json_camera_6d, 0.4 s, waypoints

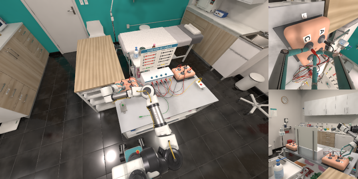R -136 -29 1035, 37 -15 92, 29 -92 -26, 28, tips 0 -27 200, 8 14 201, -11 14 201. Base. Camera 974, 0 -55 -84
{"arm": {"position": [-0.136, -0.029, 1.035], "rotation": [-0.884, -0.362, 0.296, 0.289, -0.921, -0.263], "gripper": 0.028, "thumb": [0.000, -0.027, 0.200], "index": [0.008, 0.014, 0.201], "middle": [-0.011, 0.014, 0.201]}, "base": [0.000, 0.000, 0.000]}

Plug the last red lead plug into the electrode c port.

{"arm": {"position": [-0.141, -0.025, 0.994], "rotation": [-0.878, -0.386, 0.284, 0.334, -0.918, -0.216], "gripper": 0.025, "thumb": [0.000, -0.022, 0.200], "index": [0.011, 0.013, 0.201], "middle": [-0.014, 0.013, 0.200]}, "base": [0.000, 0.000, 0.000]}
